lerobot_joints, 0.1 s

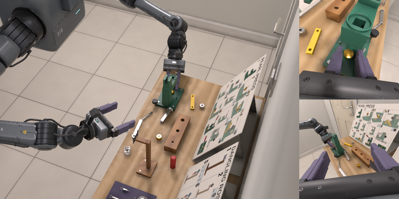R joints -44 73 21 127 -15 26 -125, 410 -245 1057, 49 85 -21, 86 -50 0, 94. L joints 15 40 -27 91 -59 4 -159, 467 139 841, 21 -81 -55, -97 -24 0, 31. Torso joints 447. Base. Camera 815 -1004 2114, -24 61 -75, 93 37 0
{"right_j1.pos": -44.4, "right_j2.pos": 72.8, "right_j3.pos": 21.1, "right_j4.pos": 126.5, "right_j5.pos": -15.4, "right_j6.pos": 25.6, "right_j7.pos": -124.7, "right_grip.pos": 100, "left_j1.pos": 15.2, "left_j2.pos": 39.7, "left_j3.pos": -27.4, "left_j4.pos": 90.8, "left_j5.pos": -59.4, "left_j6.pos": 3.7, "left_j7.pos": -158.8, "left_grip.pos": 33, "t1.pos": 446.9, "forward.pos": 0.0, "left.pos": 0.0, "turn_left.pos": 0.0}

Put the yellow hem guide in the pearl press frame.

{"right_j1.pos": -44.5, "right_j2.pos": 72.8, "right_j3.pos": 21.4, "right_j4.pos": 126.5, "right_j5.pos": -15.6, "right_j6.pos": 25.7, "right_j7.pos": -124.7, "right_grip.pos": 100, "left_j1.pos": 13.7, "left_j2.pos": 43.0, "left_j3.pos": -24.4, "left_j4.pos": 93.3, "left_j5.pos": -61.3, "left_j6.pos": 5.9, "left_j7.pos": -157.4, "left_grip.pos": 33, "t1.pos": 446.4, "forward.pos": 0.0, "left.pos": 0.0, "turn_left.pos": 0.0}
